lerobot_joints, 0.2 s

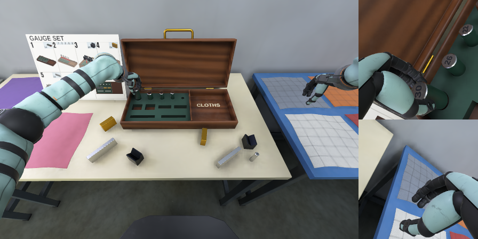R joints 88 100 -84 106 -125 64 -141, 518 -452 182, 1 0 -100, 94 -34 1, 32, tips 13 17 105, 18 62 105, 4 62 105. L joints 71 45 -53 66 82 -65 32, 682 203 81, 1 0 -100, -94 34 -1, 23, tips 13 -19 104, 18 -55 106, 3 -55 105. Torso joints 237. Base. Head 0 43. Camera 145 -1 517, 63 0 -77, 0 -100 0
{"right_j1.pos": 87.5, "right_j2.pos": 100.3, "right_j3.pos": -84.2, "right_j4.pos": 106.4, "right_j5.pos": -124.9, "right_j6.pos": 64.0, "right_j7.pos": -141.2, "right_grip.pos": 40, "right_thumb_x.pos": 12.9, "right_thumb_y.pos": 17.0, "right_thumb_z.pos": 105.0, "right_index_x.pos": 17.6, "right_index_y.pos": 61.6, "right_index_z.pos": 105.1, "right_middle_x.pos": 3.7, "right_middle_y.pos": 61.7, "right_middle_z.pos": 105.3, "left_j1.pos": 71.3, "left_j2.pos": 45.2, "left_j3.pos": -52.5, "left_j4.pos": 66.2, "left_j5.pos": 82.3, "left_j6.pos": -65.4, "left_j7.pos": 31.9, "left_grip.pos": 29, "left_thumb_x.pos": 12.6, "left_thumb_y.pos": -19.0, "left_thumb_z.pos": 104.4, "left_index_x.pos": 18.3, "left_index_y.pos": -54.6, "left_index_z.pos": 105.6, "left_middle_x.pos": 3.3, "left_middle_y.pos": -54.9, "left_middle_z.pos": 105.3, "t1.pos": 237.4, "forward.pos": 0.0, "left.pos": 0.0, "turn_left.pos": 0.0, "pan.pos": -0.1, "tilt.pos": 43.0}

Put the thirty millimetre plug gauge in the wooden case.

{"right_j1.pos": 87.5, "right_j2.pos": 100.4, "right_j3.pos": -84.2, "right_j4.pos": 106.5, "right_j5.pos": -124.9, "right_j6.pos": 64.0, "right_j7.pos": -141.2, "right_grip.pos": 40, "right_thumb_x.pos": 13.0, "right_thumb_y.pos": 16.8, "right_thumb_z.pos": 105.0, "right_index_x.pos": 17.6, "right_index_y.pos": 61.5, "right_index_z.pos": 105.1, "right_middle_x.pos": 3.8, "right_middle_y.pos": 62.3, "right_middle_z.pos": 105.3, "left_j1.pos": 71.0, "left_j2.pos": 45.5, "left_j3.pos": -52.5, "left_j4.pos": 67.1, "left_j5.pos": 81.3, "left_j6.pos": -64.8, "left_j7.pos": 32.3, "left_grip.pos": 10, "left_thumb_x.pos": 13.7, "left_thumb_y.pos": -32.6, "left_thumb_z.pos": 100.9, "left_index_x.pos": 17.5, "left_index_y.pos": -44.9, "left_index_z.pos": 102.7, "left_middle_x.pos": 3.2, "left_middle_y.pos": -50.1, "left_middle_z.pos": 103.7, "t1.pos": 237.5, "forward.pos": 0.0, "left.pos": 0.1, "turn_left.pos": 0.0, "pan.pos": 0.0, "tilt.pos": 43.0}
